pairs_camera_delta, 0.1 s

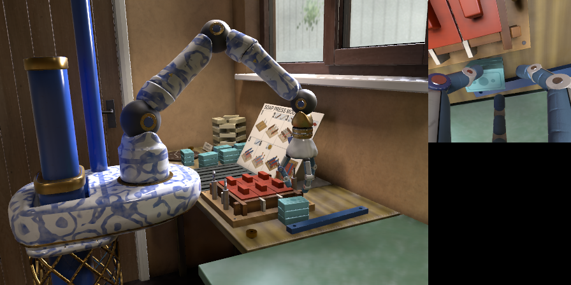R 264 127 1130, 2 97 25, 93 7 -35, 53, tips 0 -35 147, 30 18 147, -30 17 147. Base. Camera 468, -4 -98 -21

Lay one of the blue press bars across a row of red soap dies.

position x=+17 y=+4 z=-11 rotation rx=-0.3 ry=+9.6 rz=+1.9 grip=-1 thumb thumb_x=+0 thumb_y=+0 thumb_z=+0 index index_x=+0 index_y=+0 index_z=+0 middle middle_x=+0 middle_y=+0 middle_z=+1 | base forward=+0 left=+0 turn_left=+0.0
